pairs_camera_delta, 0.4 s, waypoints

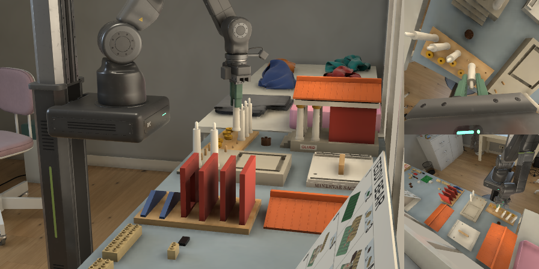R 104 -98 1757, 1 96 27, 36 24 -90, 18. Base. Camera 521, -1 -96 -27

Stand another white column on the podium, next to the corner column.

position x=-60 y=+12 z=-145 rotation rx=-0.1 ry=-13.2 rz=-3.8 grip=-18
